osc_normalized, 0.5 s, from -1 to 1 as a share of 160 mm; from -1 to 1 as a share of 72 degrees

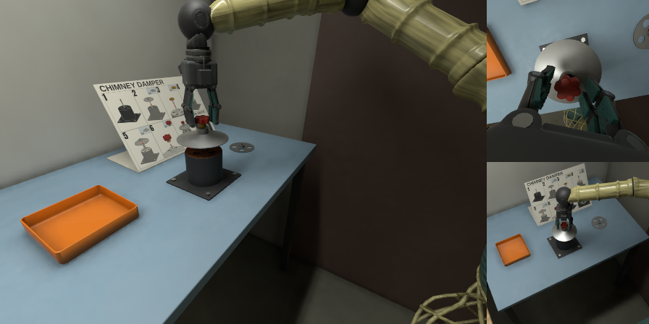R 791 -295 200, 0 1 -100, -78 -63 0, 56. Camera 570 289 375, 15 -88 -45, -98 -18 3

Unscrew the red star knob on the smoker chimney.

[0.002, 0.002, 0.001, -0.002, 0.003, -0.809, -0.01]
